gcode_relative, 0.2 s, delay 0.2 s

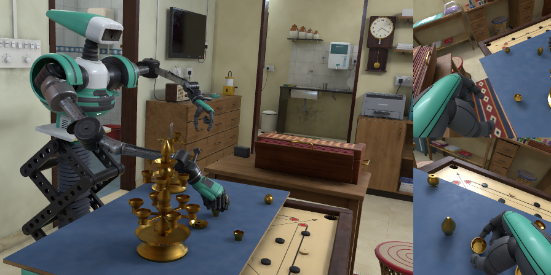R 706 -167 62, 0 37 -93, 100 1 0, 19, tips 16 23 124, 15 71 125, 6 43 73, -10 40 66, -21 39 59. L 461 301 253, 0 -36 -93, -100 1 -1, 28, tips 15 -17 124, 15 -77 125, 6 -43 74, -10 -40 66, -21 -39 59. Base. Camera 1144 -1456 581, -35 92 -20, 93 36 6

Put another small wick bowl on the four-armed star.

T1 G91 G1 X0.6 Y0.6 Z-0.5 A0.0 B0.0 C0.0 S12.8
T1 M100 (thumb) 0.9 2.9 -0.5
T1 M100 (index) 0.0 -3.0 0.2
T1 M100 (ring) 0.1 1.1 -0.2
T2 G91 G1 X0.0 Y0.0 Z0.0 A0.0 B0.0 C0.0 S28.7
